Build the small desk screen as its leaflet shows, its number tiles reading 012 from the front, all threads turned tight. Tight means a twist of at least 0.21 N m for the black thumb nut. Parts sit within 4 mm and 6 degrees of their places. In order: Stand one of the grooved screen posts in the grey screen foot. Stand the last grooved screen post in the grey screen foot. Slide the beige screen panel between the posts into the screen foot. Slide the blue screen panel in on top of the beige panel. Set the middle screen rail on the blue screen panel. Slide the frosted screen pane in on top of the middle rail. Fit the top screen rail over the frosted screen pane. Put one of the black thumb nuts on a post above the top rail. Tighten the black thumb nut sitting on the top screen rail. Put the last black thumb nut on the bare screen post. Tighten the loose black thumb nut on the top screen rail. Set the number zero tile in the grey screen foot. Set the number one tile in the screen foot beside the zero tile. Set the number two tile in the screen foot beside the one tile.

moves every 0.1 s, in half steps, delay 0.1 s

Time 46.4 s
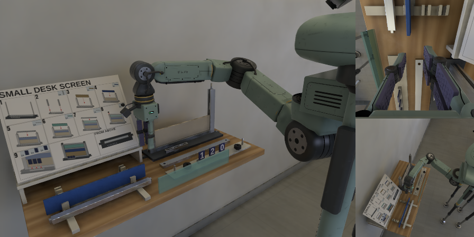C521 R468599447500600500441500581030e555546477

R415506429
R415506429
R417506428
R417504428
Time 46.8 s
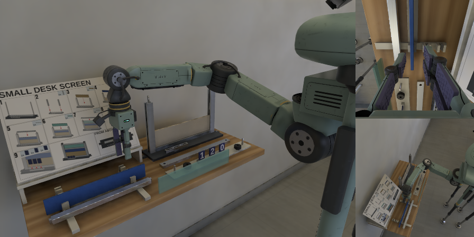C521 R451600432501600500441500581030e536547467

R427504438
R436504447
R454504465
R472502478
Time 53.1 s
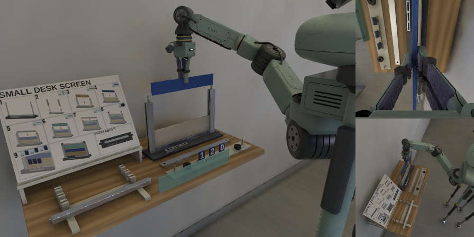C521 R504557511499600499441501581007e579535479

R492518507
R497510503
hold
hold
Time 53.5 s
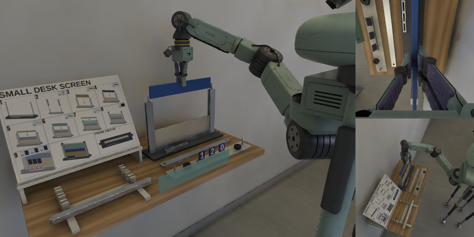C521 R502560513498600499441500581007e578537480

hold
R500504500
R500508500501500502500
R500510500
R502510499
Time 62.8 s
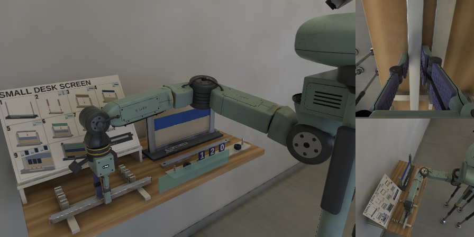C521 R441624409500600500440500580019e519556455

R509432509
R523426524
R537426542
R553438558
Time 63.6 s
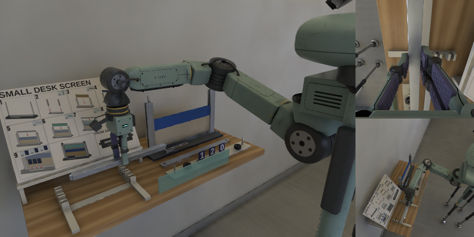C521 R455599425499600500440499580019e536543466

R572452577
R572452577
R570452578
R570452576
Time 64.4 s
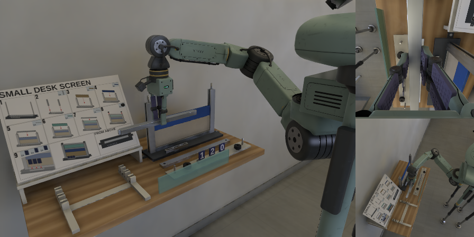C521 R484578457499600500440500580019e571536478

R570452578
R570454576
R568456583
R561460589
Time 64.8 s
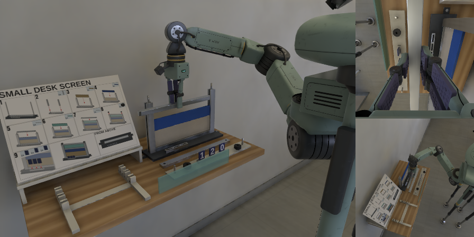C521 R498569473499600500440500580019e585535479

R550470593
R535482594
R514490594
R492496591
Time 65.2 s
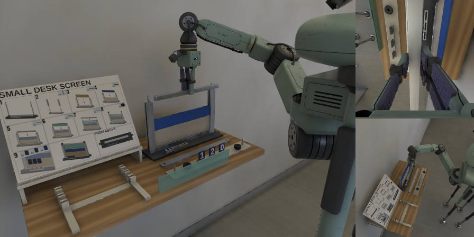C521 R509562492499600499440500580019e592536479

R477504582
R467516566503500501500
R469522546
R476526529501502502500
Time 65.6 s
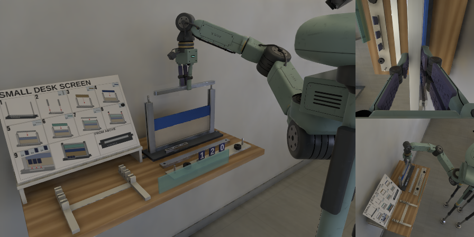C521 R506563509500600499440501580019e584537480

R485524518
R492518507499500503500
R496510501
hold
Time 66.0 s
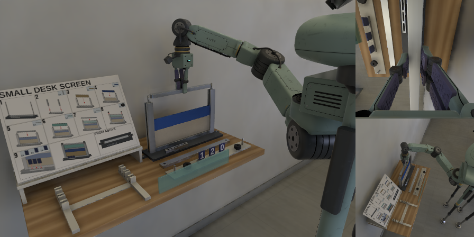C521 R502567513499600498441500581019e580540481

hold
hold
R499504498
R499506498
R500510500
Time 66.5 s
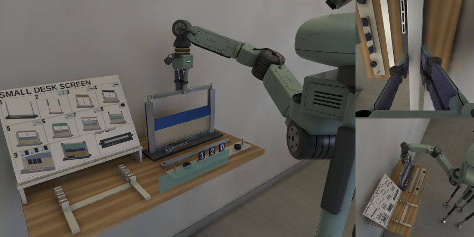C521 R502568513498600498441500580019e581540481

R500510500
R501508502
R503504503502500499500
R503504503
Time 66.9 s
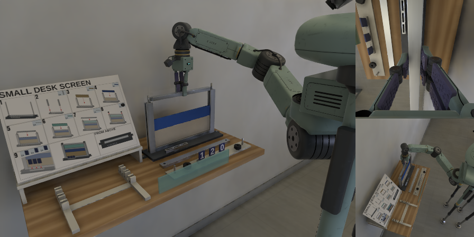C521 R502570513498600498441500580019e581541482

R500504500502500499500
R500504500501500497500
R499504498
hold
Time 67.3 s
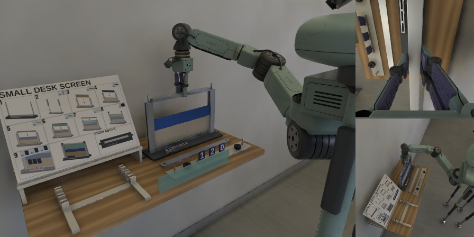C521 R502571513499600500441500580019e581541482

hold
R498498501
hold
hold
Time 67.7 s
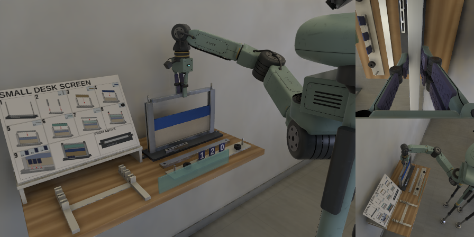C521 R502571513500600500441500580019e581541482

R500506500
R500516500
R500534500
R502546499
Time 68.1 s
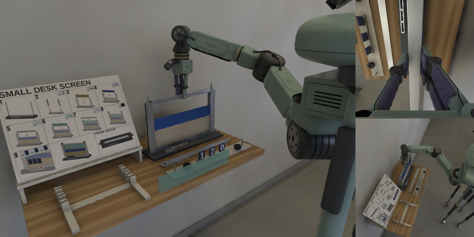C521 R502574513500600500441500580019e581542482

R502558499
R500560500
R500552500
R500536500
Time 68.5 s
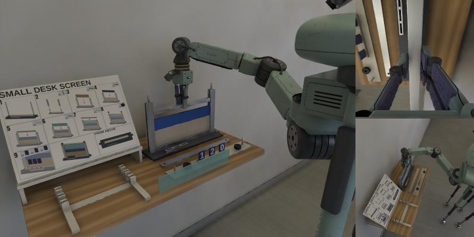C521 R502585513500600500441500580019e584547484

R500518500
R500510500
hold
hold
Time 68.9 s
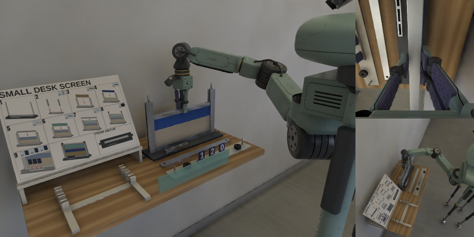C521 R502589513500600500441500580019e585550485

hold
R500500500500500500521
hold
hold
hold
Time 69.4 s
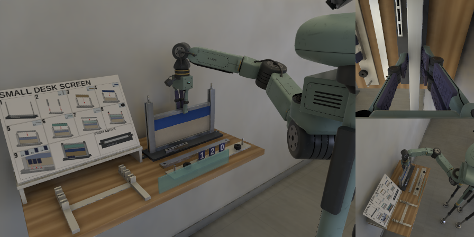C521 R502589513500600500441500580026e585550485

hold
hold
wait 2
R500492500
R500480500
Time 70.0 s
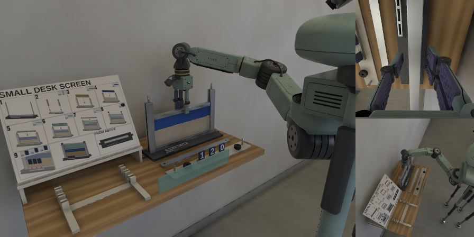C521 R502589513500600500441500580040e585550485

R503464495
R504458486500500500488
R510460465
R515468444
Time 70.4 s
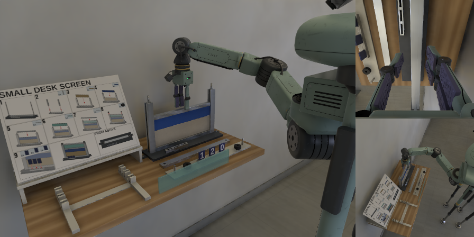C521 R503583512499600500441500580040e585547484

R522482421
R526498407
R525512399
R523522398
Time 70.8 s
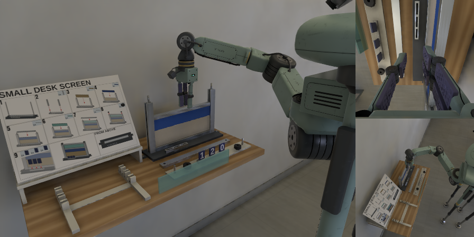C521 R507579497499600501441499580028e593544483

R517530398
R513540399
R509546400
R504550399
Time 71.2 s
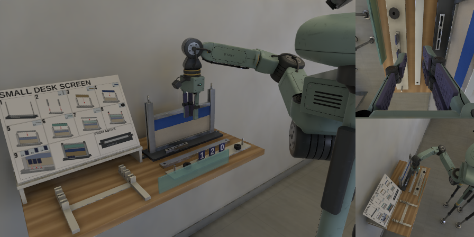C521 R511585476500600501441499580028e599544482

R502552398
R503552402
R504546412
R504538429
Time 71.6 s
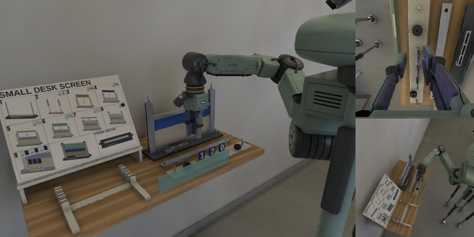C521 R512595455500600501441499580028e598545483

R502528449
R500516468
R501508485
hold
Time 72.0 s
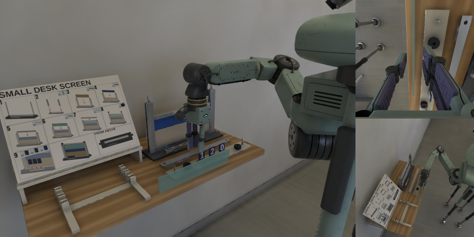C521 R513601444500600500441500580028e595545483

R500500500
hold
R500502500
R500510500
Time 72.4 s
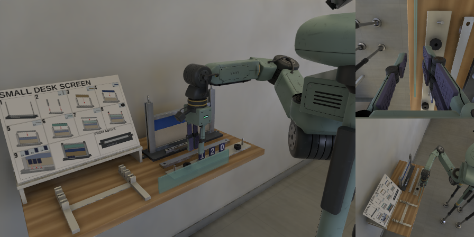C521 R513602443500600500441500580028e595546483

R498522501500500500492
R498540501
R498554501
R500558500
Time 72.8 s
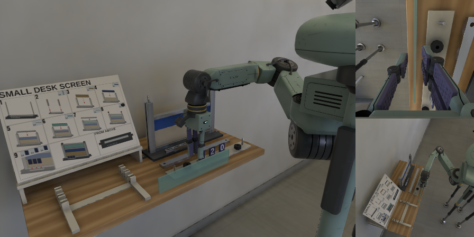C521 R513608443500600500441500580021e594548484

R500554500
R500538500
R500520500
R500508500
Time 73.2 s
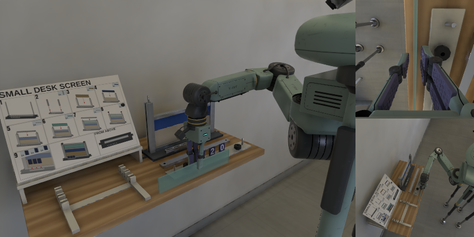C521 R513617443500600500441500580020e593552485

hold
hold
hold
R500500500500500500480
hold
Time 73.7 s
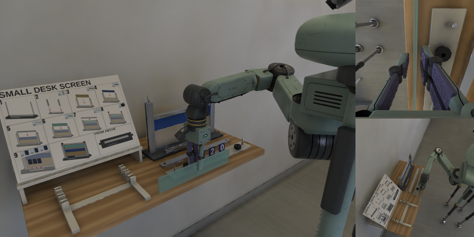C521 R513618443500600500441500580020e593552485

hold
hold
hold
hold
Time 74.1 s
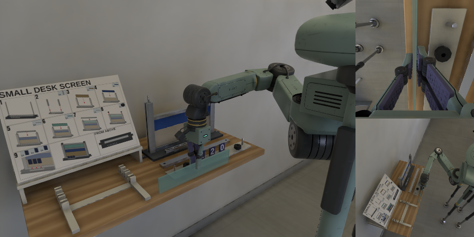C521 R513618443500600500441500580005e593552485

hold
hold
R500494500
R500486500
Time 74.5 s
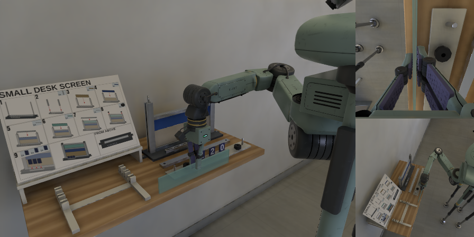C521 R513618443500600500441500580005e593552485

R501468502
R499448503
R499428511
R499416523e510478492
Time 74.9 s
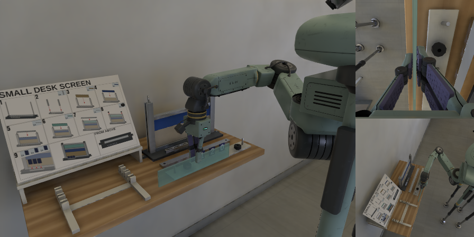C521 R513610444499600500441500580005e594550484

R499414542e516480492
R499418561
R501426571
R501426578
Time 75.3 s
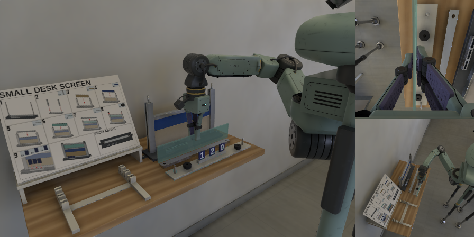C521 R513593454499600499441500580005e597545483

R500426582
R499424585
R499424585
R499424585
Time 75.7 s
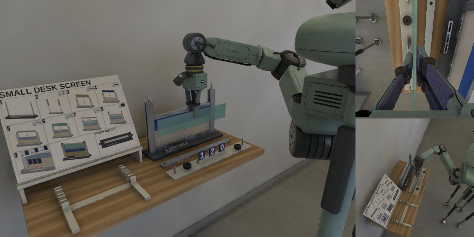C521 R512577471500600499441501580005e599542481

R501426584
R501426584
R496430583
R491438581
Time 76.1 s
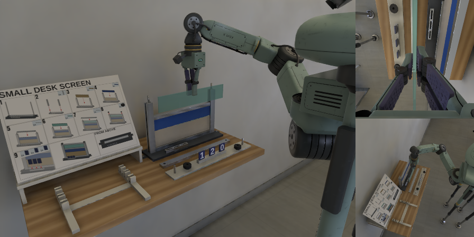C521 R512561488500600499440501580005e596537479

R484452579
R473468577
R466488570
R463506561
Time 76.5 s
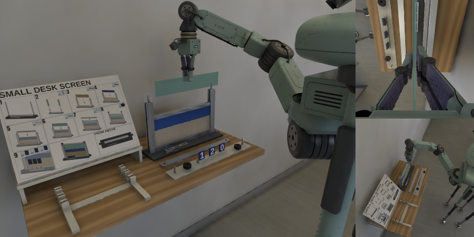C521 R508552504500600498441501580005e586533478

R469520546503500501500
R478524528501500504500
R486524515
R494518506
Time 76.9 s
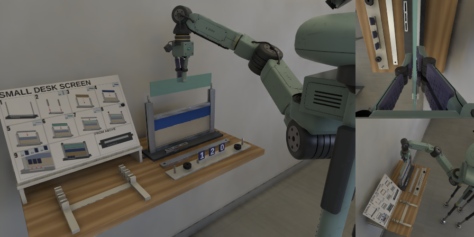C521 R503556512498600499440500580005e577534478

R499510503
hold
R500500500
hold
hold
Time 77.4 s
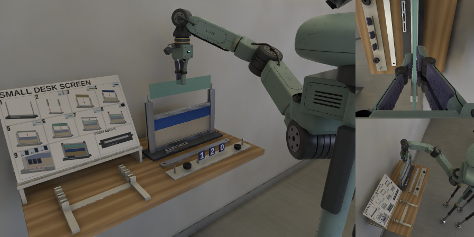C521 R502558513498600499441500580005e577536479

R500502500
R500504500498500501500
R500508500
R502510499
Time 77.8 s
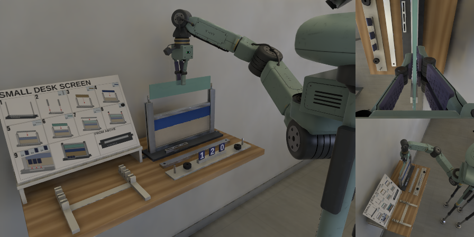C521 R502559513498600498441500580005e577536479

R502508499
R503504501
R501504502501502497500
R500506500
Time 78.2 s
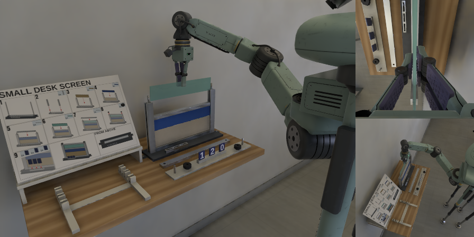C521 R502560513498600498441500580005e578537480

R499504498503500497500
R499502498
hold
hold
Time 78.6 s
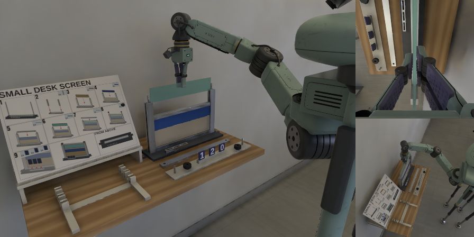C521 R502561513500600500441500581005e578537480

R500510500
R500522500
R500540500
R500550500
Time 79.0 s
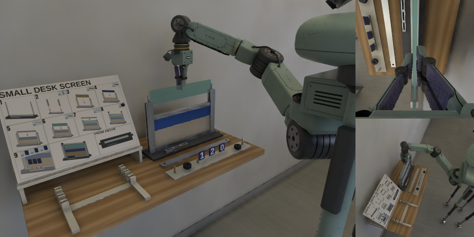C521 R502565513500600500441500581005e579538480

R500550500
R500544500
R500526500
R500514500
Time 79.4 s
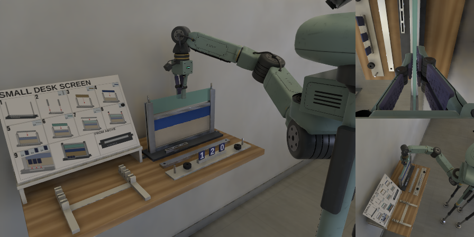C521 R502575513500600500441500581005e582543482

R500504500
hold
hold
R500500500500500500520
hold
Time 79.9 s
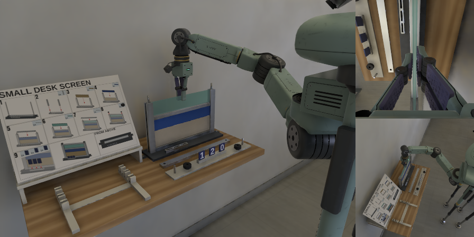C521 R502576513500600500441500581005e582544483

hold
hold
hold
hold
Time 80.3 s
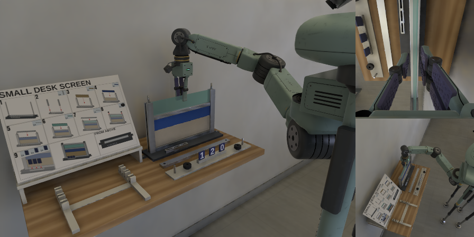C521 R502576513500600500441500581024e582544483

hold
hold
R500492500
R502480499
R503464495
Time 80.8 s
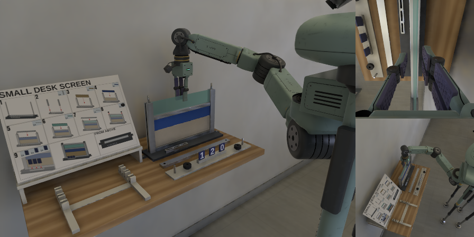C521 R502575513500600500441500581026e582544483

R505452490500500500522
R515452474
R525460456
R539480432
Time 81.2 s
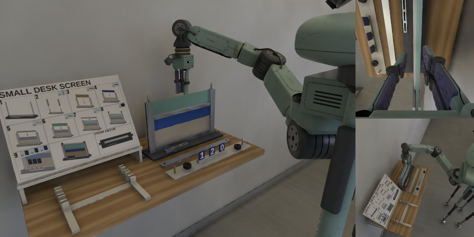C521 R503566510500600500441500581030e582539481

R546500417
R547522419
R539540434
R528564453
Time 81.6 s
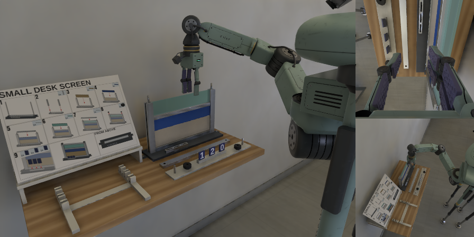C521 R512565495499600501441499581048e595538480

R516582472
R508602485
R503612495
R501612497
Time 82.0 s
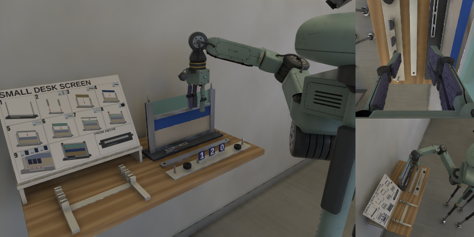C521 R517582488500600500441499581048e603546482

R501610497
R501602497
R501588497
R501562497
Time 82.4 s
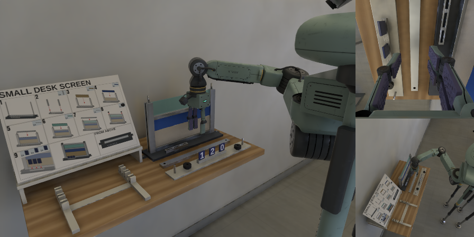C521 R517604488500600500441500581048e606557484

R502536499
R500514500
R500504500
hold
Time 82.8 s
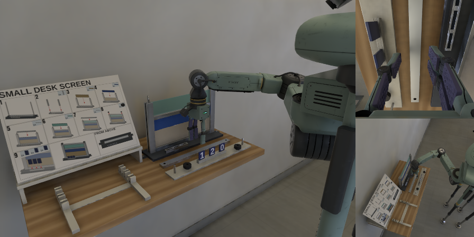C521 R517614488500600500441500581048e607562485

hold
R500508500
R500518500500500500492
R501534502
R501544502
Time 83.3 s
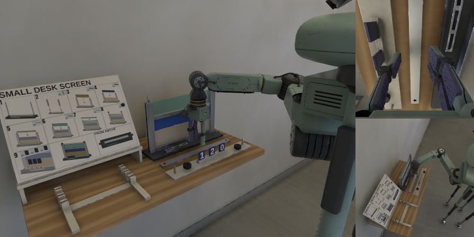C521 R517616488500600500441500581048e607563485

R500548500
R500542500
R500532500
R500518500502500499500
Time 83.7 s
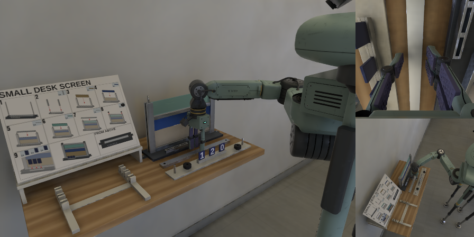C521 R517625488500600500441500581040e608567486

R500508500
hold
hold
hold
R500500500500500500460
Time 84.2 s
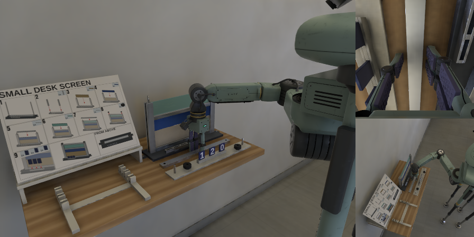C521 R517627488500600500441500581040e607568486

hold
hold
hold
hold
